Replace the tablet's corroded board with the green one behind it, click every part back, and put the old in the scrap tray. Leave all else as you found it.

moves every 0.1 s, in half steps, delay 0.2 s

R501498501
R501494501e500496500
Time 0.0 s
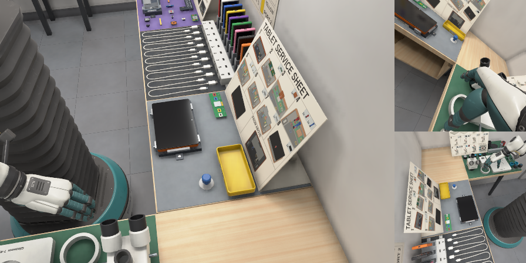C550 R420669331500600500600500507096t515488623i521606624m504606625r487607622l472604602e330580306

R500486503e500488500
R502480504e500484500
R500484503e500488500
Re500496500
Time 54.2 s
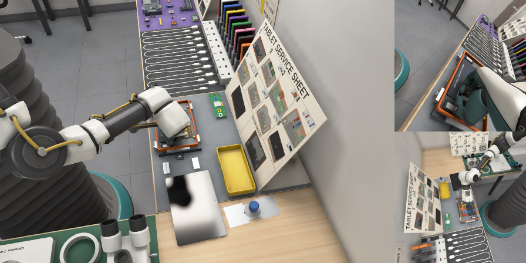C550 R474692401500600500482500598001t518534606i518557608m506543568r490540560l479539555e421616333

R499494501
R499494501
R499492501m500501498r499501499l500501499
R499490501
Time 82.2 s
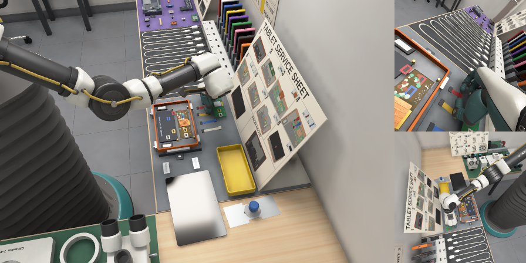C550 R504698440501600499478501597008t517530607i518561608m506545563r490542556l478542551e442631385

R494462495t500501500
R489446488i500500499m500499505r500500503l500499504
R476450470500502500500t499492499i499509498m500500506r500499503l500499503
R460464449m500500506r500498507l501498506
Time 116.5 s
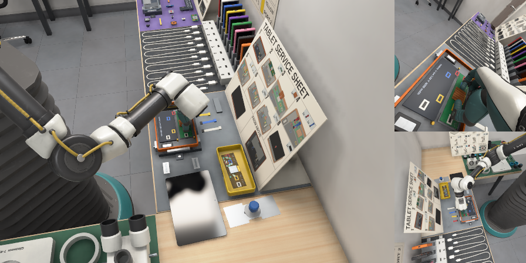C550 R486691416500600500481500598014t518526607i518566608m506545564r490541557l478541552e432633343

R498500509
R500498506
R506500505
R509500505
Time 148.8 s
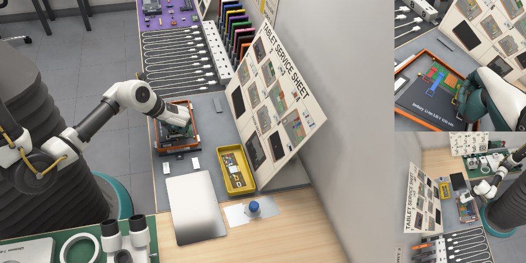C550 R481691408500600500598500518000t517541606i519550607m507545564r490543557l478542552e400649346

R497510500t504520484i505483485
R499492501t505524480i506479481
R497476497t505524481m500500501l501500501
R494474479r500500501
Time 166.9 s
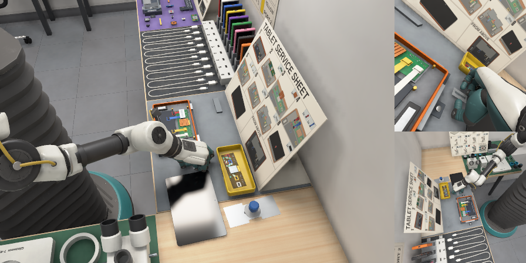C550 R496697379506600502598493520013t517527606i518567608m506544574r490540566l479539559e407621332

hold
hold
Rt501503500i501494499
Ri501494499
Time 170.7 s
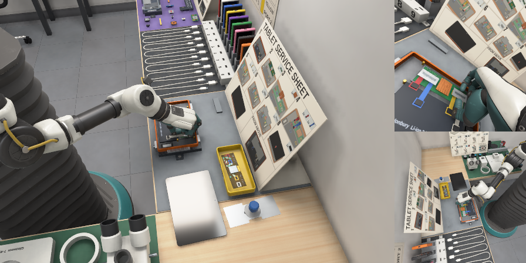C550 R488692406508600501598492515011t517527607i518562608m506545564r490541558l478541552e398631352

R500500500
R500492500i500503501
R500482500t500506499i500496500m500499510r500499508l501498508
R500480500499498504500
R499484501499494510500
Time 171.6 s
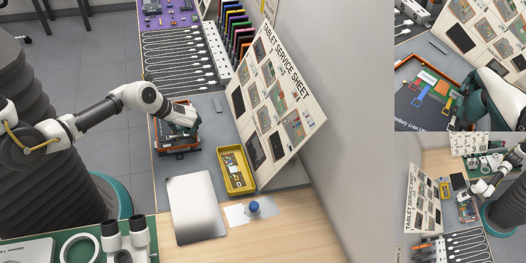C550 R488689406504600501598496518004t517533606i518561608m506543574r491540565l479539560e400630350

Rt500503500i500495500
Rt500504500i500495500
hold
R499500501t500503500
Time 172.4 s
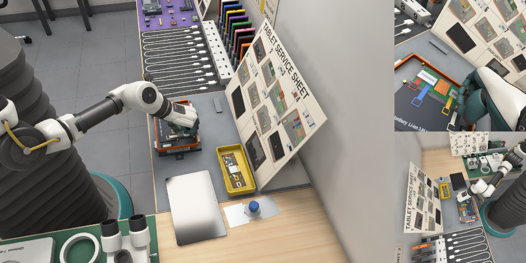C550 R488689406504600501598496518000t517538607i519552608m506543574r491540566l479539560e400631350

R499504501m500500497r500501498l500500497
R499510501t501501498r500500497
R499518501t500502499i500497498m500500497
R499518501m500500497r499500497l500501498
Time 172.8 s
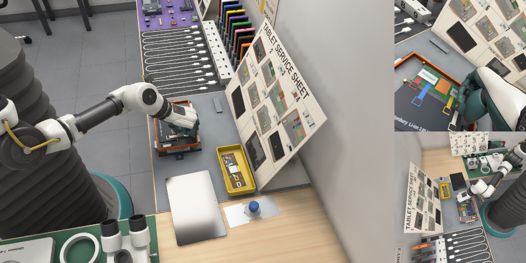C550 R488690406504600501598496518000t518540606i519552608m506543573r491540565l479539559e400631351

R497518500t501510496i501492496
R497510500t503519489i504484489m500500498l500501498
R499498499t504525482i505478482m500500497r500501498l500501498
R500478500t505525482m500500497r500501497l501501498
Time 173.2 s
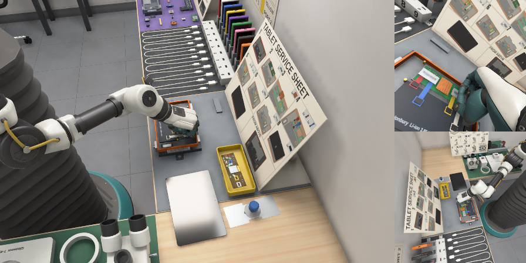C550 R488692406505600502598495518000t517540605i520550606m506544569r490540562l478540556e400631352

R500452500m500500497l501501498
R499440501t505524481m500500497r500501497l500501498
R496460502t505522483i505480483m500501498l500500498
Rt504521484i504481484m500501498r500501498
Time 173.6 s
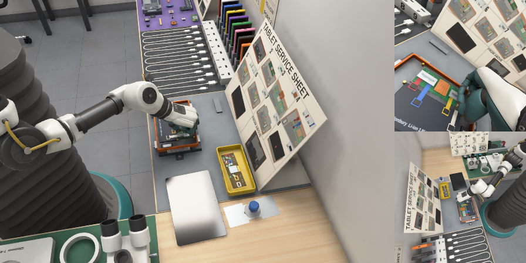C550 R488688406504600501598496518000t517541606i520550607m506544566r490541559l479541553e400630350

Ri505480484r500501499
Rt505522483i505480483
Rt504521484i504481484
Rt504517488i504485488m500501497r500501498l500501498
Rt503513491i503488491
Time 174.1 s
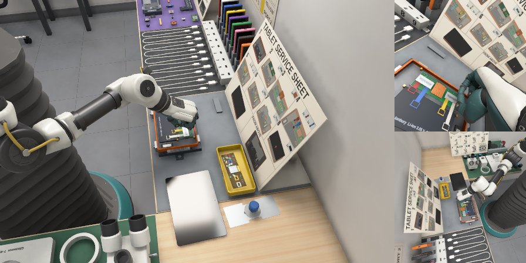C550 R487683406504600501598496518000t517541606i519550607m506545563r490543556l478541552e401630348

Rt502509493i502492494r500501498
Rt502505495i502495496m500501498r499501498l500501498
Rt501503497i501498498m500501498
Rt501499502i499505507m500498503
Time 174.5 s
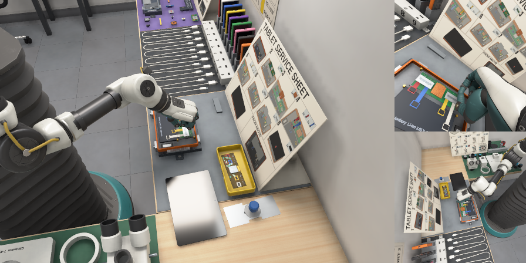C550 R487683406504600501598496518000t517541606i519550607m506546561r490543555l478542550e401630348

Rt499483515i497521517m499496526r500499501l500499500
Rt496461519i501547519m498521557r500498506l501498503
Rt497452514i504551509m500556560r501497508l502497506
Rt499462504m501562540r501497508l501497507
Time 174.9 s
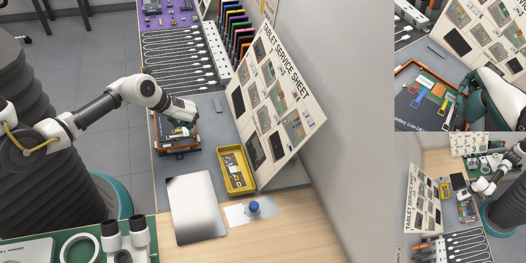C550 R488683406504600501598496518003t517533614i519562619m506540573r490543554l477543548e401630348

Rt501481499i503514497m502544512r500499507
Rt500492498i501504499m501518500
Rl500500502
Rr500500502
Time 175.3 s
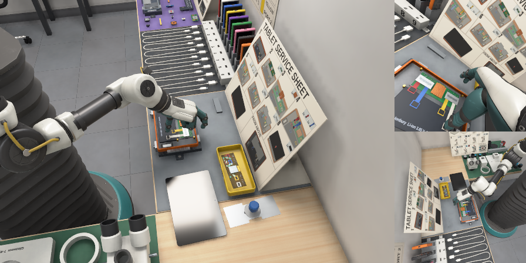C550 R488683406504600501598496518096t515489623i524607624m506602626r490540564l478539556e401630348

R501496499t500512502i500493502m500493500r500500501l501500503
R509496487t500517502i500488502m500488500l501500503
R521494470499502501500t500517501i500487501m500488500
R533492454499504501500t500512500i500489500m500488500
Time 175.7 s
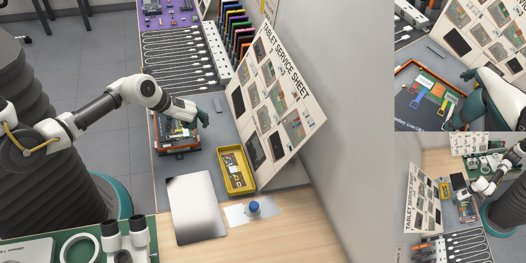C550 R488683406504600501598496518096t515489623i524606624m507604625r490540566l478539557e401630348

R543490439499506501500t500512500i500490500m500488500
R554490425499508501500t500515500i500489500m500488500
R560488417500508503500t500514500i500489500m500488500
R563486411499508501500i500489500m500488500
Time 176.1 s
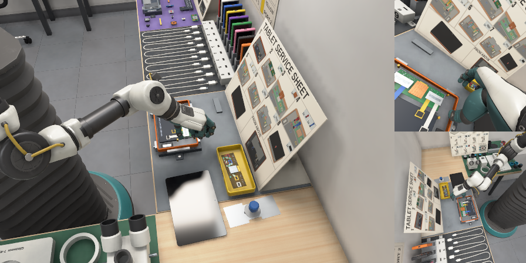C550 R495682395503600501599497515062t515510625i524588626m506586625r490540566l479539560e407625341

R564486413500508500500t500502500i500489500m500495500
R564492410500508500500t500501500i500495500m500495500
R564496410500508500500t500498500i500499500m500499500
R563500411499508501500t501510498i500496499m500493498r500500499l500500499
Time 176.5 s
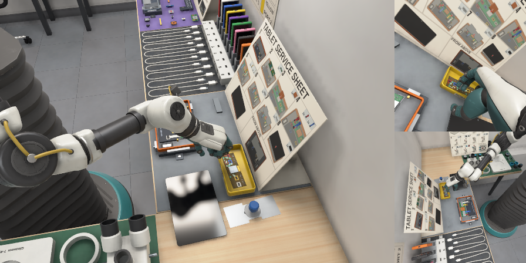C550 R509680377502600501600498509039t515521624i524575626m506575625r490540566l479539560e419614328

R564502413499508501500t500501500i500498500m500499500r500499500l500500499
R562502416500506500500t501511498i500493499m500495499r500500499
R558504420500506500500t500497501i500500501m500502501r500500501l500500501
R550502429499506499500i500501500l500500501
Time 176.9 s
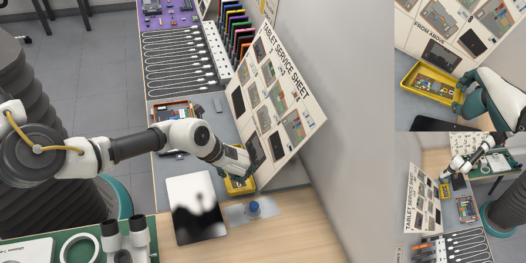C550 R522681358500600501600500504031t515525624i524572625m506571625r490540566l479539559e427605324

R539502444497506500500i500502500
R529500459
R520498472500504500500
R508496485
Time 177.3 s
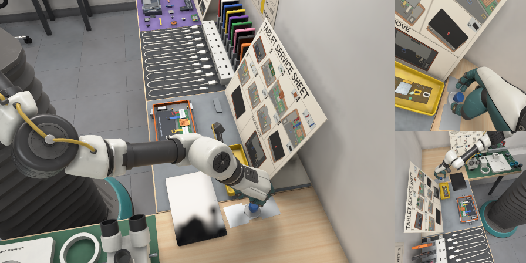C550 R532682344500600500600500500033t515523625i524571625m506572625r490540567l478539560e433604328

R501496496
hold
hold
hold
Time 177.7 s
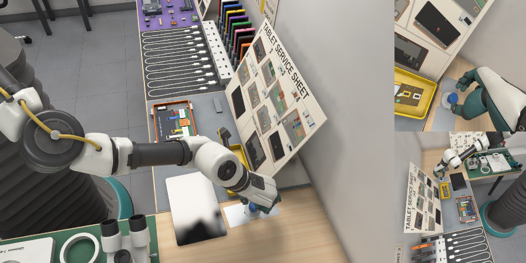C550 R534682341500600501600500499034t515523625i524571625m506572625r490540567l478539560e435604330

hold
hold
R495494503
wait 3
R497516500
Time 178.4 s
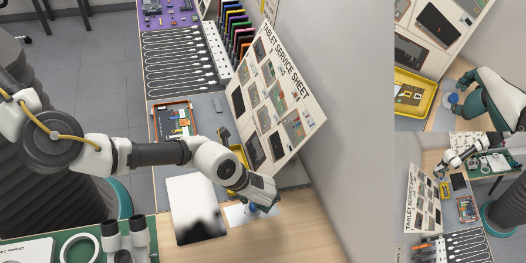C550 R534682341500600500600500499034t515523625i524571625m506572625r490540567l478539560e434604330

R499534499499498499500
R499542501
R499534501
R496520502
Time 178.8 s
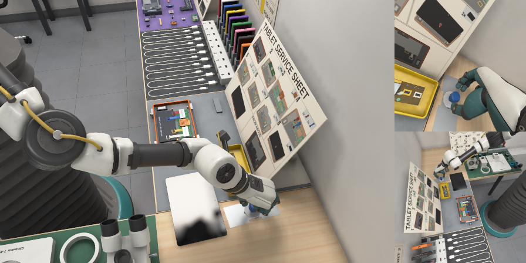C550 R534686341500600500600500499034t515523625i524571625m506572625r490540567l478539560e435606334

hold
hold
Rt500506500i500496500m500495500
hold
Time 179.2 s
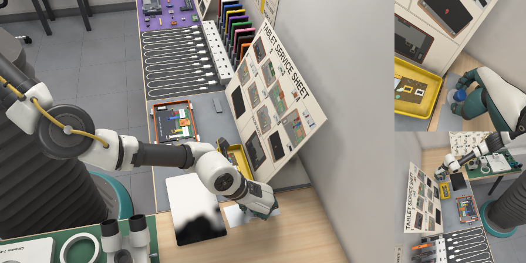C550 R534691341500600500600500500034t515523625i524571625m506572625r490540567l478539560e436609339

Rt500506500i500496500m500495500
Rt500505500i500496500m500495500
Rt500505500i500496500m500495500
Rt500502500i500496500m500495500
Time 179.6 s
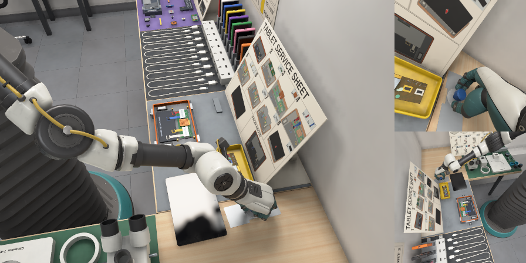C550 R534691341500600500600500500024t515528625i524567625m506567625r490540567l478539560e436609339

Rt500502499i500499500m500499499r500500499
Rt500507497i500498499m500497498r500500498l501500499
Rt501511497i499498499m500497498r500500497l501500497
Ri499497499r500500497
Rt500508498m500496498r500500497l501500497
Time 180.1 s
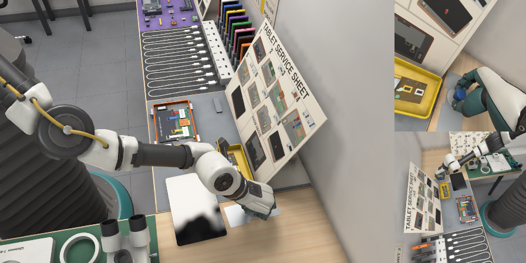C550 R534691341500600500600500500020t515529625i524565625m507565625r490540566l479539560e436609339

Rr500500497l501500497
Ri500496499r500500497
Rr500500497l500500498
Rr500500497l500500498
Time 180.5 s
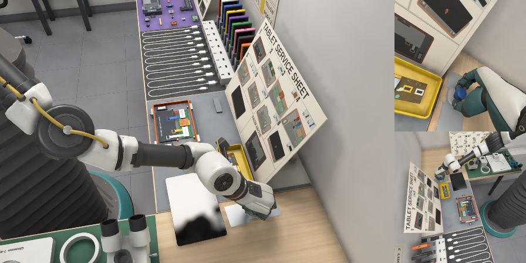C550 R534691341500600500600500500019t516531624i523565625m507565625r490540562l479539556e436609339

hold
Rm499496499r500501498l500501498
hold
hold
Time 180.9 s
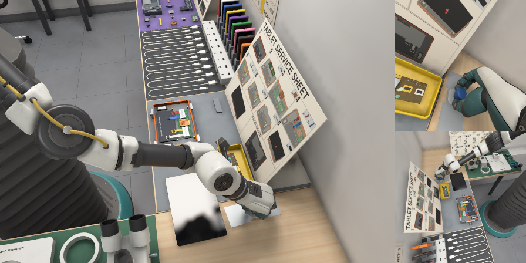C550 R534691341500600500600500500019t515531624i524565625m507565625r490540559l479539553e436609339

R496500502t501509498i499496499m500495499r500501499l500501499
R496506502i499496499
R496500502l500501499
R495494503i499495499r499501499l500501499
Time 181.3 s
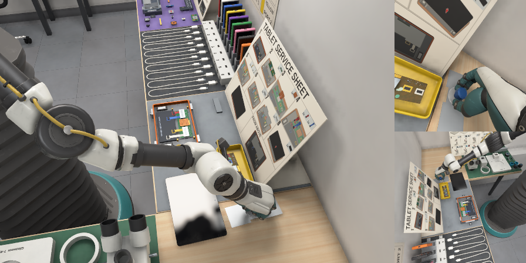C550 R534692341500600500600500500017t515532624i524565625m506564625r490541557l479541552e436609340

R496486502t501507498
R499480501500500500500
R497472500r500501499
R497470503
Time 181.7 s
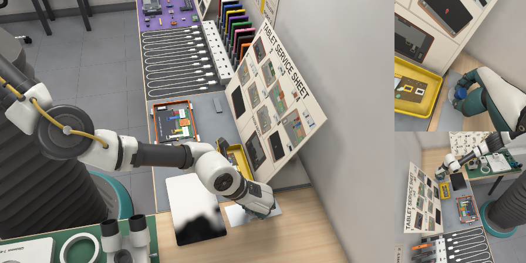C550 R534691341500600500600500500016t516532624i524565625m506563625r490542556l478542551e436609339

R496476502
hold
hold
hold
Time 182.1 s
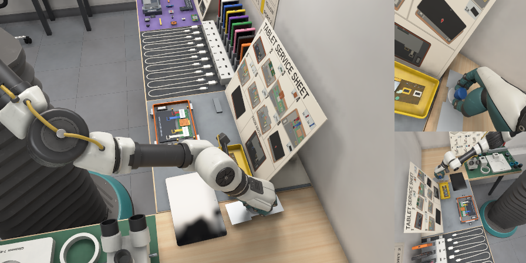C550 R534687341500600500600500500016t516532624i524565625m506563625r490543556l478542551e435606335

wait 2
R493480502
R486466501
R462464498
R436474500500498500500
